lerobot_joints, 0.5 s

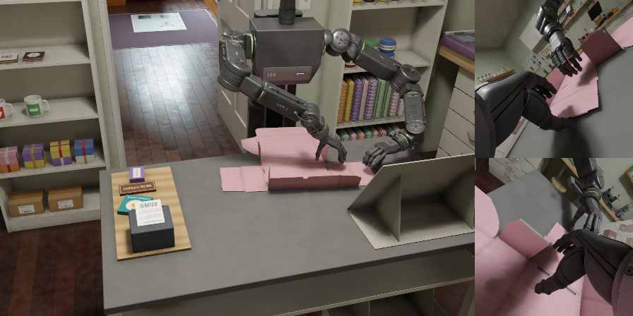R joints 93 11 -117 92 100 -29 -13, 447 100 42, 0 -4 -100, 5 100 -4, 72, tips 13 -3 104, 17 81 105, 3 81 105, -11 83 102, -23 78 91. L joints 32 63 -52 86 147 -50 -97, 491 243 34, 19 -53 -83, -27 78 -56, 50, tips 13 -8 105, 18 -70 106, 3 -71 105, -10 -71 102, -23 -70 93. Torso joints 750. Base. Camera 1923 -443 975, -85 12 -52, 13 99 1
{"right_j1.pos": 92.9, "right_j2.pos": 11.0, "right_j3.pos": -116.9, "right_j4.pos": 91.9, "right_j5.pos": 100.4, "right_j6.pos": -29.4, "right_j7.pos": -13.4, "right_grip.pos": 89, "right_thumb_x.pos": 13.0, "right_thumb_y.pos": -3.2, "right_thumb_z.pos": 104.2, "right_index_x.pos": 17.3, "right_index_y.pos": 80.7, "right_index_z.pos": 105.2, "right_middle_x.pos": 3.2, "right_middle_y.pos": 81.2, "right_middle_z.pos": 105.0, "right_ring_x.pos": -10.6, "right_ring_y.pos": 83.3, "right_ring_z.pos": 102.3, "right_little_x.pos": -23.1, "right_little_y.pos": 78.1, "right_little_z.pos": 90.6, "left_j1.pos": 32.1, "left_j2.pos": 62.8, "left_j3.pos": -52.0, "left_j4.pos": 85.7, "left_j5.pos": 147.2, "left_j6.pos": -50.1, "left_j7.pos": -97.3, "left_grip.pos": 62, "left_thumb_x.pos": 13.1, "left_thumb_y.pos": -7.8, "left_thumb_z.pos": 104.6, "left_index_x.pos": 17.8, "left_index_y.pos": -70.2, "left_index_z.pos": 105.5, "left_middle_x.pos": 3.1, "left_middle_y.pos": -70.6, "left_middle_z.pos": 105.0, "left_ring_x.pos": -10.4, "left_ring_y.pos": -71.4, "left_ring_z.pos": 102.1, "left_little_x.pos": -22.7, "left_little_y.pos": -69.9, "left_little_z.pos": 93.1, "t1.pos": 750.1, "forward.pos": 0.0, "left.pos": 0.0, "turn_left.pos": 0.0}

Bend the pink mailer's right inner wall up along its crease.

{"right_j1.pos": 94.6, "right_j2.pos": 11.8, "right_j3.pos": -115.7, "right_j4.pos": 96.5, "right_j5.pos": 100.9, "right_j6.pos": -31.5, "right_j7.pos": -14.8, "right_grip.pos": 64, "right_thumb_x.pos": 13.0, "right_thumb_y.pos": 8.2, "right_thumb_z.pos": 104.3, "right_index_x.pos": 17.3, "right_index_y.pos": 69.4, "right_index_z.pos": 105.2, "right_middle_x.pos": 3.3, "right_middle_y.pos": 71.4, "right_middle_z.pos": 105.0, "right_ring_x.pos": -10.5, "right_ring_y.pos": 75.9, "right_ring_z.pos": 102.3, "right_little_x.pos": -22.8, "right_little_y.pos": 68.3, "right_little_z.pos": 91.9, "left_j1.pos": 26.4, "left_j2.pos": 59.0, "left_j3.pos": -43.1, "left_j4.pos": 79.0, "left_j5.pos": 151.1, "left_j6.pos": -58.9, "left_j7.pos": -103.1, "left_grip.pos": 61, "left_thumb_x.pos": 12.1, "left_thumb_y.pos": -7.8, "left_thumb_z.pos": 104.6, "left_index_x.pos": 17.7, "left_index_y.pos": -70.0, "left_index_z.pos": 105.5, "left_middle_x.pos": 3.1, "left_middle_y.pos": -70.5, "left_middle_z.pos": 105.0, "left_ring_x.pos": -10.4, "left_ring_y.pos": -70.6, "left_ring_z.pos": 102.1, "left_little_x.pos": -23.5, "left_little_y.pos": -72.7, "left_little_z.pos": 91.4, "t1.pos": 749.3, "forward.pos": 0.0, "left.pos": 0.0, "turn_left.pos": 0.0}
